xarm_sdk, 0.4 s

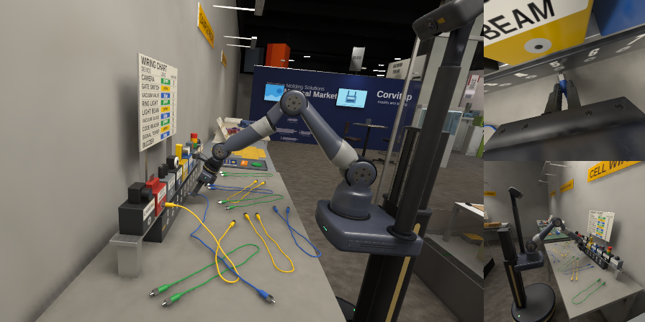R 701 -74 54, 47 -2 -88, -1 -100 1, 12. Base. Camera 529 899 474, -2 -97 -26, -100 0 9
arm.set_servo_cartesian([701.2, -73.7, 54.2, 179.3, -28.3, -0.4])
arm.set_gripper_position(97)
base.move(0.0, 0.0, 0.0)

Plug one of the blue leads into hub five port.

arm.set_servo_cartesian([713.4, -74.0, 55.3, 179.2, -28.8, -0.4])
arm.set_gripper_position(0)
base.move(-0.1, 0.1, 0.0)
